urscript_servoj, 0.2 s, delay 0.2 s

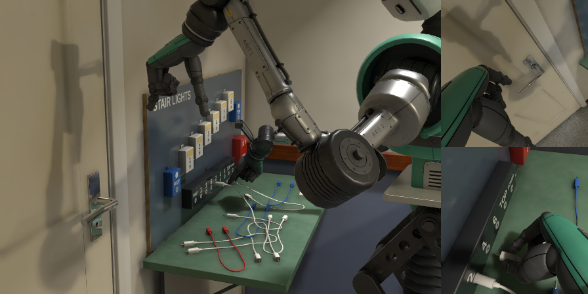R joints 39 26 -40 70 8 -67 126, 646 -262 877, 54 31 -78, 18 -95 -26, 2, tips 16 34 125, 16 57 127, 7 45 63, -10 43 56, -22 42 51. L joints 12 66 36 115 74 -105 10, 372 455 1244, 0 0 -100, -100 0 0, 72, tips 15 12 123, 15 -106 124, 6 -44 74, -10 -40 66, -21 -39 60. Torso joints 355. Base. Camera -162 1220 1389, 49 -84 -23, -87 -50 1
servoj([0.6827, 0.4584, -0.7002, 1.2173, 0.1398, -1.1685, 2.1959]) # right
rq_move(249) # right
set_thumb([0.016, 0.034, 0.125]) # right
set_index([0.016, 0.057, 0.127]) # right
set_middle([0.007, 0.045, 0.063]) # right
set_ring([-0.010, 0.043, 0.056]) # right
set_little([-0.022, 0.042, 0.051]) # right
servoj([0.2144, 1.1555, 0.6370, 1.9985, 1.2830, -1.8393, 0.1694]) # left
rq_move(64) # left
set_thumb([0.015, 0.012, 0.123]) # left
set_index([0.015, -0.106, 0.124]) # left
set_middle([0.006, -0.044, 0.074]) # left
set_ring([-0.010, -0.040, 0.066]) # left
set_little([-0.021, -0.039, 0.060]) # left
set_torso([0.355])
set_base([0.000, 0.000, 0.0000])

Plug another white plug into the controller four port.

servoj([0.6912, 0.4549, -0.6988, 1.2089, 0.1463, -1.1732, 2.1871]) # right
rq_move(255) # right
set_thumb([0.018, 0.043, 0.123]) # right
set_index([0.018, 0.048, 0.123]) # right
set_ring([-0.010, 0.043, 0.057]) # right
set_little([-0.021, 0.041, 0.052]) # right
rq_move(65) # left
set_middle([0.006, -0.043, 0.075]) # left
set_little([-0.020, -0.038, 0.061]) # left
set_base([0.000, 0.000, 0.0002])
